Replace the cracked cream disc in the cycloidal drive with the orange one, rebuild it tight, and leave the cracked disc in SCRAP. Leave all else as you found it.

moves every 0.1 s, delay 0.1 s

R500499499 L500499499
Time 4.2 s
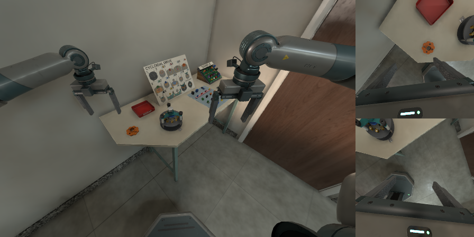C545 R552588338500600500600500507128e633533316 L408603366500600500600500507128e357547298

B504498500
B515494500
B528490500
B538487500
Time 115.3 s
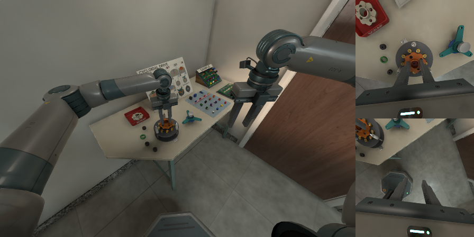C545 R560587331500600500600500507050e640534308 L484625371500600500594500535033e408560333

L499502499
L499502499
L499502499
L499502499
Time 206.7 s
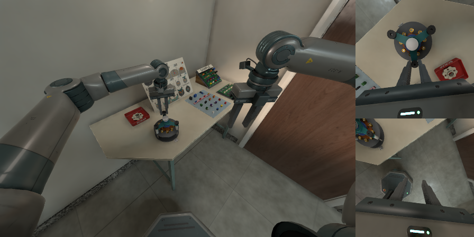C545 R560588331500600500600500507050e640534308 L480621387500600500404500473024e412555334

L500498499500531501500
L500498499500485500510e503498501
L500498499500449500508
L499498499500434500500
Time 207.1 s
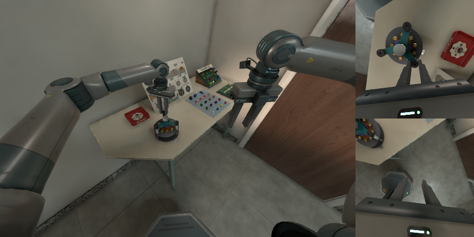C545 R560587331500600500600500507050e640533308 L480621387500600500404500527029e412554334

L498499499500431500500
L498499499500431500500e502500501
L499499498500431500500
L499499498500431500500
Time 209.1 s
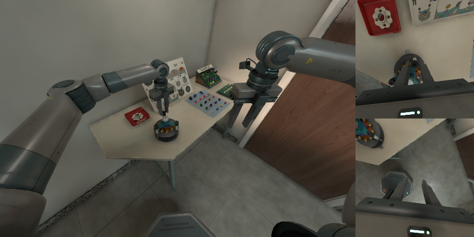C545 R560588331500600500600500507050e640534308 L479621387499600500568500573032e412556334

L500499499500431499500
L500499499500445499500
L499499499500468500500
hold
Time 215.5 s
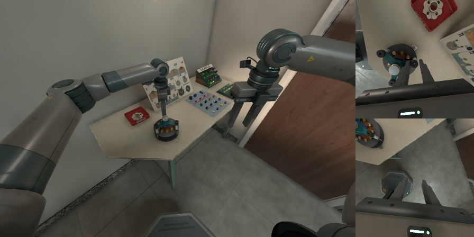C545 R560587331500600500600500507050e640533308 L479620387500600500483500599032e412556334

L499499499501546499500
L499499499501563500500
L499499499500568500500e501496500
L499499499500569500500
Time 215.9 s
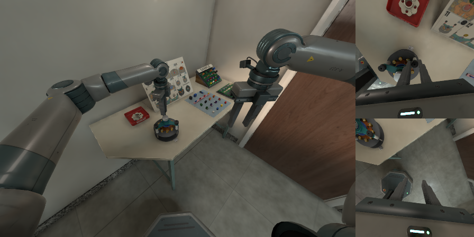C545 R560587331500600500600500507050e640533308 L480620387500600500538500593024e412556334

L499499499500569500500
L499499499500569500500
L499499500500570500500
L499499500500570500500e503497501
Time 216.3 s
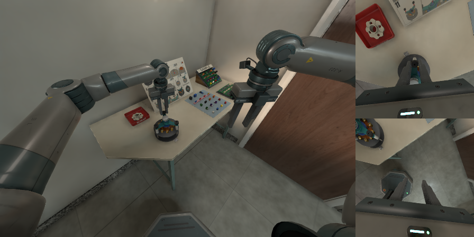C545 R560587331500600500600500507050e640533308 L480621387500600500595500532024e412556334

L500499500500569500500
L500499500500569500500
L500499500500569500500
L500499500500570500500e503498501
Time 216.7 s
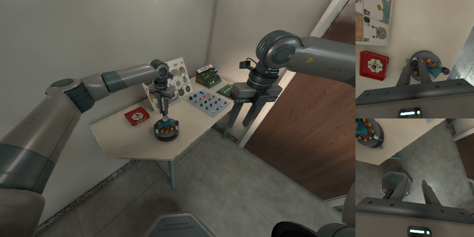C545 R560587331500600500600500507050e640533308 L480621387500600500587500450024e412555334

L500499500500569500500
L500499499500569500500
L500499499500569500500
L500499499500566500500e501498500
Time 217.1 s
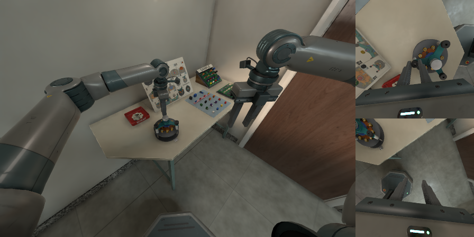C545 R560587331500600500600500507050e640533308 L479621387500600500519500402024e412555334

L500499499500555500500
L500499499500544500500
L500499499500536500500
L500499499500532500500
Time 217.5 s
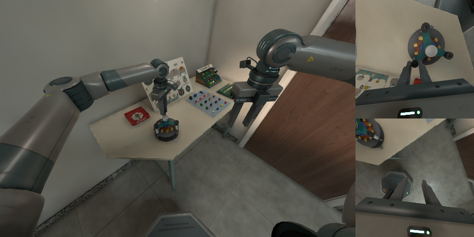C545 R560587331500600500600500507050e640533308 L479621387500600500456500410024e412554334

L500499499500525500500
L499499499500491500500
hold
hold
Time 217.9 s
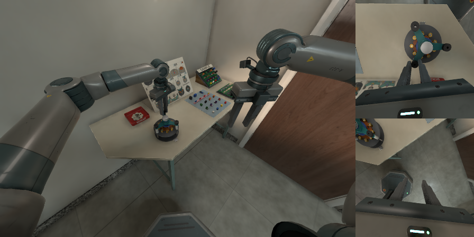C545 R560587331500600500600500507050e640533308 L480621387500600500443500418024e412554334

hold
hold
L499499499501500500513
hold
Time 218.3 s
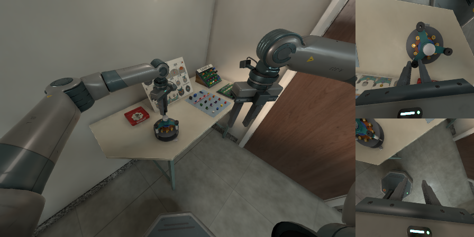C545 R560587331500600500600500507050e640533308 L480621387500600500449500414024e412555334

L499499499
hold
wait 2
L499493499
L499486499
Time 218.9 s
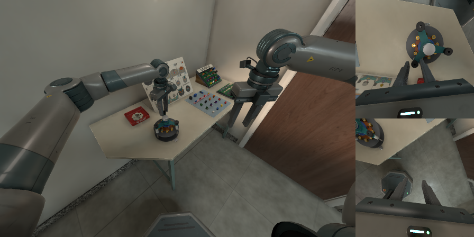C545 R560587331500600500600500507050e640533308 L480621387500600501449500414037e412555334

L499476499
L499469498499500499534e503482501
L497462496
L495460493
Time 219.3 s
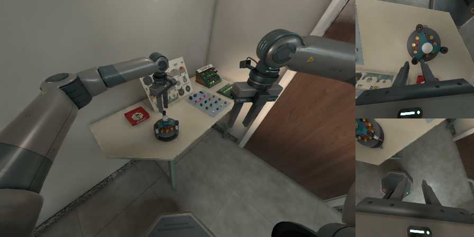C545 R560587331500600500600500507050e640533308 L479613387500600500449500414054e412551334

L491461487
L487465482
L482469475
L477474470
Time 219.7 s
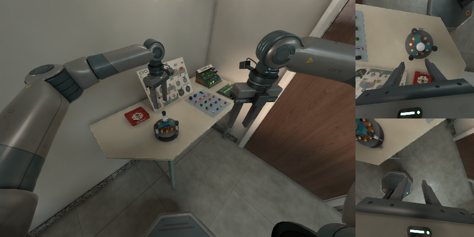C545 R560587331500600500600500507050e640533308 L476600382500600500449500414071e408544333

L474478465e467490486
L472482462e464490483
L471487460
L470490458
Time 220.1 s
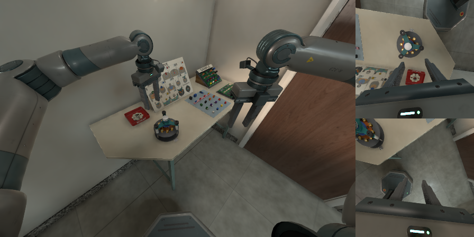C545 R560587331500600500600500507050e640533308 L468592370500600501449501414071e397539328

L470493458
L470495460
L473497463
L477498468
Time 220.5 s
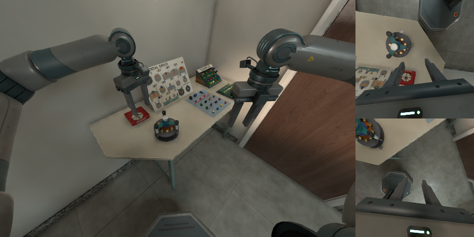C545 R560587331500600500600500507050e640533308 L457589356500600501449501414071e383538320

L485499478
hold
hold
hold
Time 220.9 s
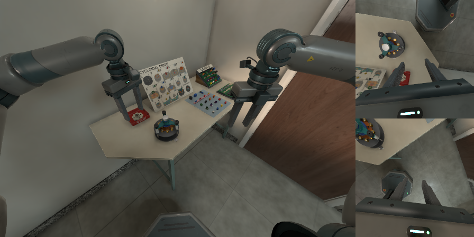C545 R560587331500600500600500507050e640533308 L452589350500600500449501414071e376539316

hold
hold
L499499499
hold
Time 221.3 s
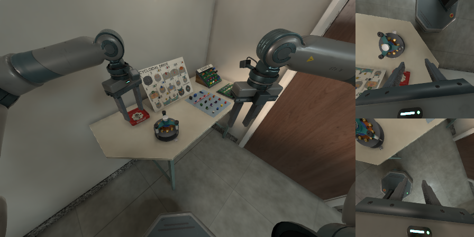C545 R560587331500600500600500507050e640533308 L452589350500600500449500414071e376539316

hold
hold
hold
hold
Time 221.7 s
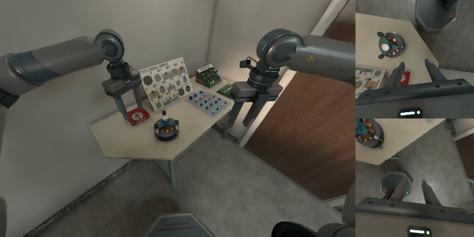C545 R560587331500600500600500507050e640533308 L452589350500600500449500414071e376539316

done
